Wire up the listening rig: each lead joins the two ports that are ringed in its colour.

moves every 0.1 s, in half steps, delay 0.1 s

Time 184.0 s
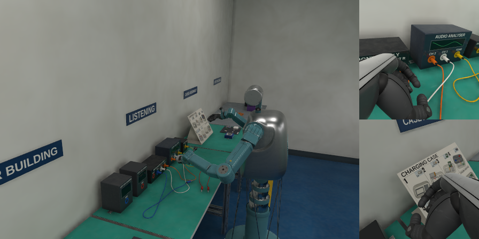C515 R565656819417555489487500599007t518531606i518563608m506544574e668673800 L514700689544568559581498441007t517469606i518437608m507457574e564672596

L529520521507548495500
L520514514506532498500
hold
L502502499500504500500
hold
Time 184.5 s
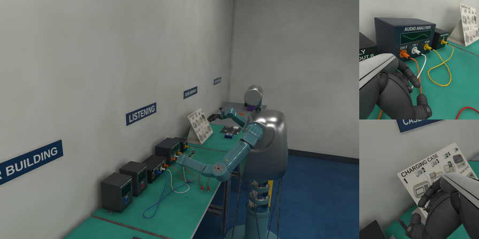C515 R565656819417555489487500599007t518531606i518563608m506544574e668673800 L519703691559564549564500423007t517469606i518437608m507457574e561674603

hold
hold
B500507500
B500521500
B500536500
B500547500
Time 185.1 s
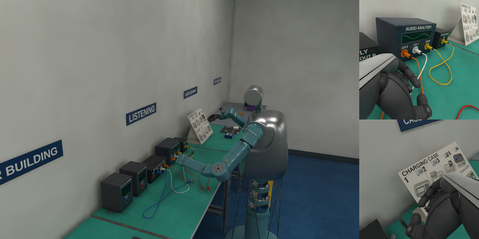C515 R564657817417554489487501599007t518531606i518563608m506544574e667673797 L518703689559565548564500423007t517469606i518437608m507457574e559674600

B500555500
B500559499
B500559499
B500554500
B500545500
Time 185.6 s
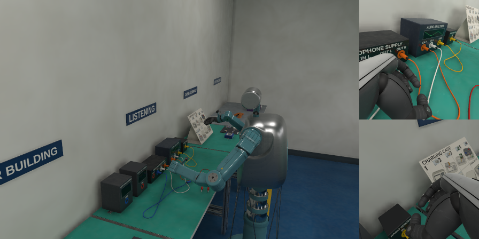C515 R551656786417555489487500599007t518531606i518563608m506544574e653673764 L505703658559565549564500423007t517469606i518437608m507457574e545674567

B500533500
B499519500
hold
hold
hold
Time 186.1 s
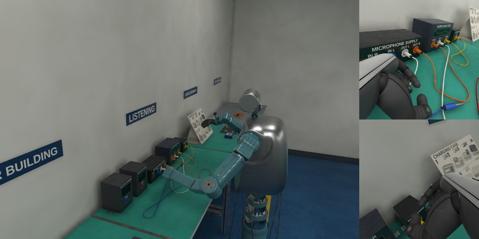C515 R546656774417555489487500599007t518531606i518563608m506544574e650673755 L500703646559564549564500423007t517469606i518437608m507457574e542674558

hold
hold
hold
hold
L512512509496500506500
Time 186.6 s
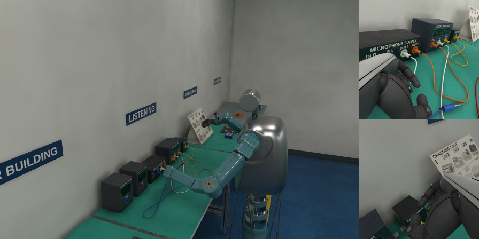C515 R547656775417555489487500599007t518531606i518563608m506544574e650673755 L500703647559565549564500423007t517469606i518437608m507457574e542674559

L525524516491500512500
L537534525488502515500
L541538530485502518500
L544542533483502519500
L544542533485502518500
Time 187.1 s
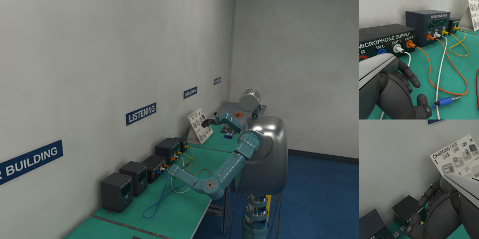C515 R547656775417555489487500599007t518531606i518563608m506544574e650673755 L508711652551576541563500422007t517469606i518437608m507457574e545676558

L540540528489500517500
L534536524492500513500
L523532517494500506500
L512528510
L504522505
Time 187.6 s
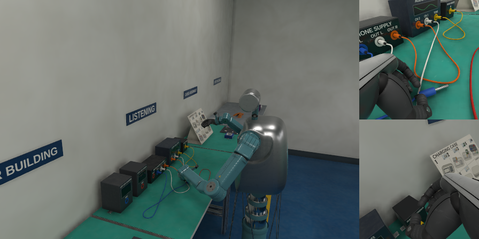C515 R547656774417555489487500599007t518531606i518563608m506544574e650673755 L516721658542584534563500422007t517469606i518437608m507457574e547679560

L503516501t501497500i500502500
L500510500t500495500i500505500
Lt500496500
Li500499500
L502506495t500500499i500502499
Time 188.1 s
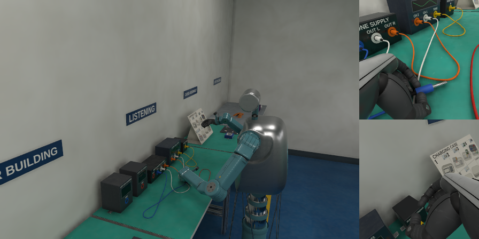C515 R547656775417555489487500599007t518531606i518563608m506544574e650673755 L516723659542584535563501422002t517465606i518439608m507457574e548680561

Lt501495497i501507497m500500497
Lt502491495i502511495
Lt501491495i502512494m500500497
Lm500500497
Lm500500497
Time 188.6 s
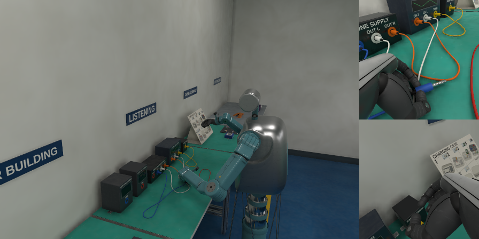C515 R547656775417555489487500599007t518531606i518563608m506544574e650673755 L516723659542584535563501422000t518463605i518439607m507457571e548680561

L502502495m500500497
L502494495t501492496i502512495m500500497
L496482489500496500500m500500497
L486468479500488500500t501492496i502510495m500500497
L473466461500474500500t500495498i501506497m500500497
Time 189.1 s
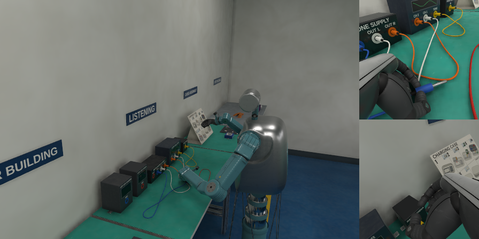C515 R547656774417555489487500599007t518531606i518563608m506544574e650673755 L516721657542584535563500423001t518464606i518440608m507456566e548679560

L455472435500456500500t500497498i501505497m500499498
L445478418500444500500
L441482413498440501500i501505498m500499499
L439484414498440501500t500495498i501506498
L439488414500440500500t501493497i501507497
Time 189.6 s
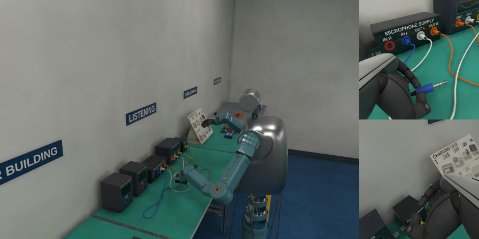C515 R547656774417554489487500599007t518531606i518563608m506544574e650673755 L502714639523584549591500458002t518465606i518441607m507455563e556675544

L441492413500438500500t501492496
L441494413499438498500t501490495i502509495
L439496414497438499500t501489495i502510495
L437496414497438499500t501488494i502511494
L440498416498438501500
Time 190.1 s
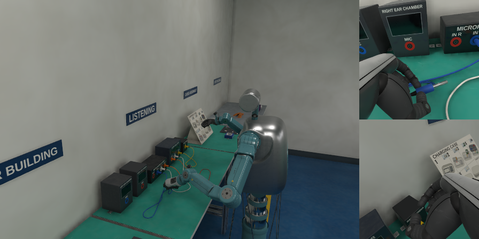C515 R547656775417555489487500599007t518531606i518563608m506544574e650673755 L485712616494585553599499511001t518465606i518441608m507455563e564678541

L440498416498438501500
L438500418497438499500e496522531
L438500418499438498500e486518537
L436500419499438498500e477518542
L438502418499438498500e468514548
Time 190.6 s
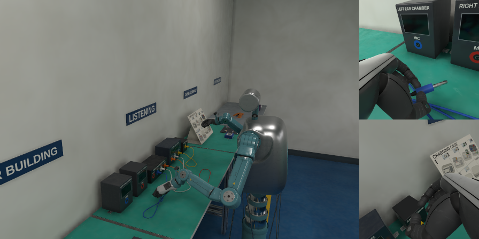C515 R547656775417555489487500599007t518531606i518563608m506544574e650673755 L470711596470585544582499557001t518464606i518441608m507455563e564682547

L438502423497438499500e459508551
L436502430497442499500e451500554
L438506452500454500500e447494553
L438514482500472500500
L445516507
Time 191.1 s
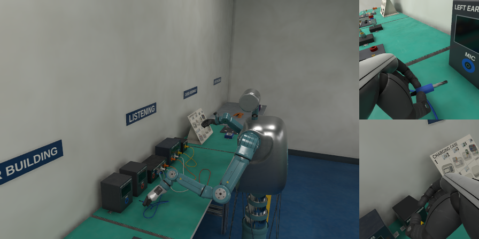C515 R547656774417555489487500599007t518531606i518563608m506544574e650673755 L453711576453585523543499590001t518464606i518441608m507455563e553683559

L457514516
L473508514
L490506508500500500500t501490495i502510495
Lt501493497i501507497
L500500500t501495497i501505497
